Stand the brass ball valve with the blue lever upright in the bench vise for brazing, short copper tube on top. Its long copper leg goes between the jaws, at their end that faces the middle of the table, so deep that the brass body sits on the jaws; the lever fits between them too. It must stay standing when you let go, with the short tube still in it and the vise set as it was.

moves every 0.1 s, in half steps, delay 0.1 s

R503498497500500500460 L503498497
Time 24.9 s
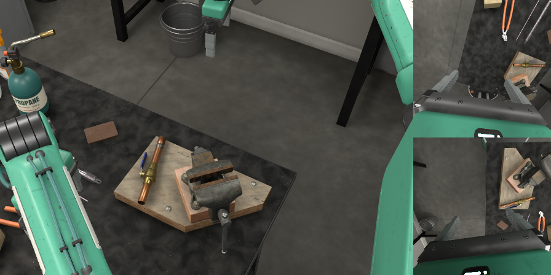C552 R508694477500600500469500405110e599653500 L437692357500600500531500595110e486652278

R500502494500502500460
R494506490500506500460
R487518480500512500461
R479530470500520500500
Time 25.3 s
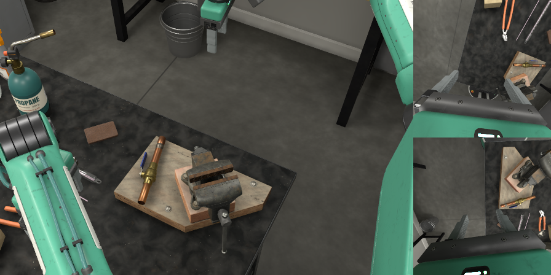C552 R507695476500600500466500406056e598653500 L438692357500600500531500595110e486652278

R473540462500528500500
R468546457500532500500
R465550452498534499500
R465552452498536499500e449502483
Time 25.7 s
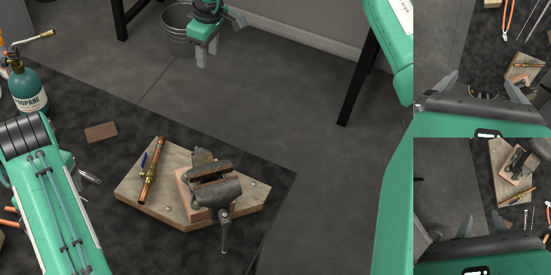C552 R500706467500600499444500417046e589654497 L437692357500600500531500595110e486652278

R465552452500536500500e449500481
R465550452500534500500
R465552452498534499500
R464552454498536501500
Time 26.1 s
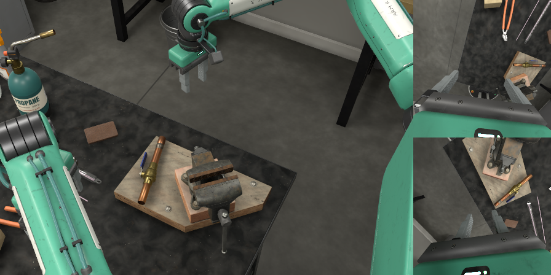C552 R493716458501600499427500432046e581655494 L438692357500600500531500595110e486652278

R463552453499536502500
R464550454500536500500
R465550452498534499500e442512469
R464550454498534499500
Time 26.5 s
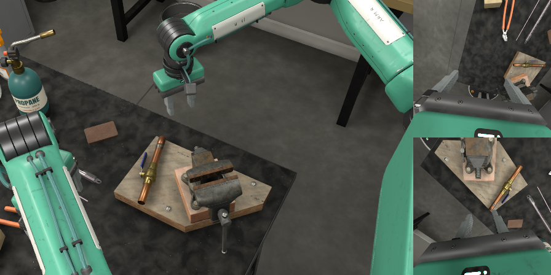C552 R485728448501600498412500453046e570658490 L437692357500600500531500595110e486652278

R465552452500536500500
R464552454499536502500
R463552453498534501500
R464552454498534499500
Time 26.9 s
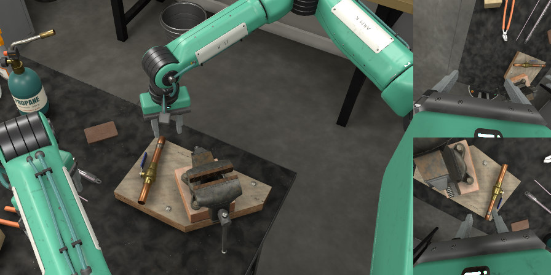C552 R476741437500600496402499481046e556662481 L437692357500600500531500595110e486652278

R465552452500536500500
R464552454499536502500
R468546457499532502500e453524457
R471542461500528500500e459522458
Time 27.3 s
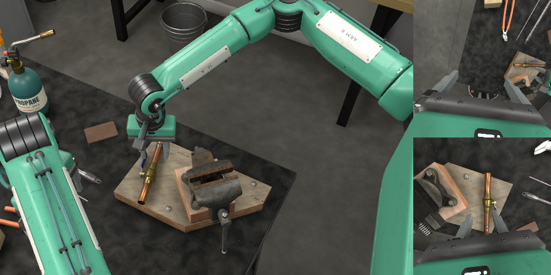C552 R469751428500600496400500504046e549666475 L437692357500600500531500595110e486652278

R476530471500522500500e467522467
R487522480498514499500e479518478
R494510490499508502500e487510486
hold
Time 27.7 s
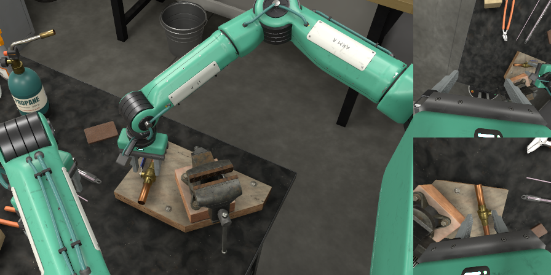C552 R464758423500600495402501518046e542670469 L437692357500600500531500595110e486652278

hold
hold
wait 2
R504496499
hold
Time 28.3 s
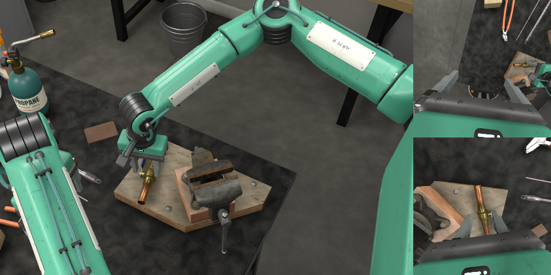C552 R464758423499600496402500519046e542670468 L437692357500600500531500595110e486652278

hold
hold
R502504501
R501514498
R501528496
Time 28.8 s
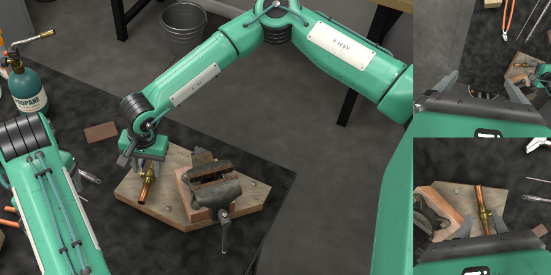C552 R464758423499600496402500519046e542670468 L437692357500600500531500595110e486652278

R502538494
R501544496
R501544496
R503536497
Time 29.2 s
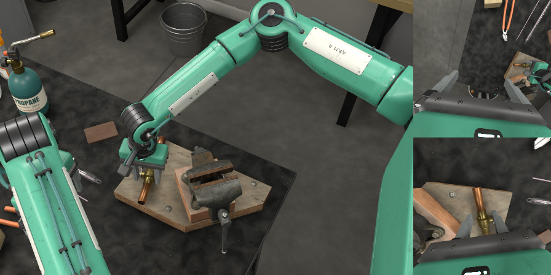C552 R464767422499600495402500519046e540674467 L437692357500600500531500595110e486652278

R503524497
R502514499
R502508501
hold
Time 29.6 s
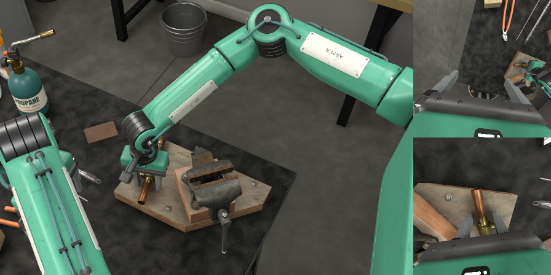C552 R464772421499600495402500519046e539678466 L437692357500600500531500595110e486652278

hold
R502498499498500499460
R502498499498500499460
R502498501500500500464
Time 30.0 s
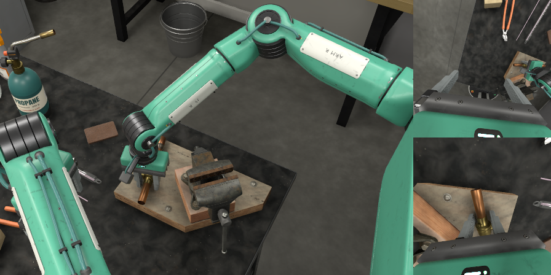C552 R464773421499600495402500519033e539679466 L437692357500600500531500595110e486652278

hold
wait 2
R502498501500500500510
hold
hold
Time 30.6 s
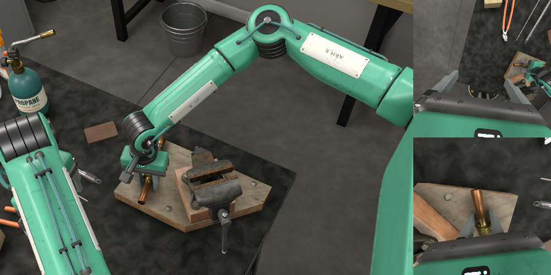C552 R464773421499600495402500519043e539679466 L437692357500600500531500595110e486652278

hold
R501498496
R500498492
R500498492
hold
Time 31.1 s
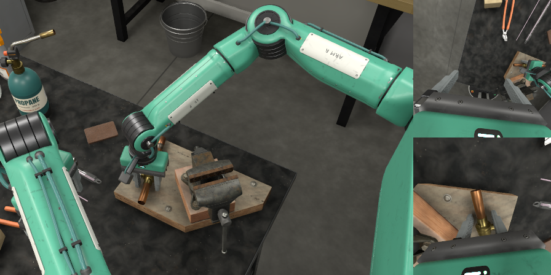C552 R464773421499600495402500519043e539679466 L437692357500600500531500595110e486652278

hold
R502496501500500500460 L502498501
R502496501500500500460
R502498499500500500460
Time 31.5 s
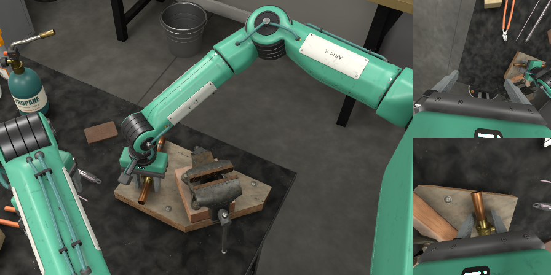C552 R464773420499600495402500519040e539679466 L437692357500600500531500595110e486652278

hold
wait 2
R502492499
R504484499498500501500
R505468495493500502500
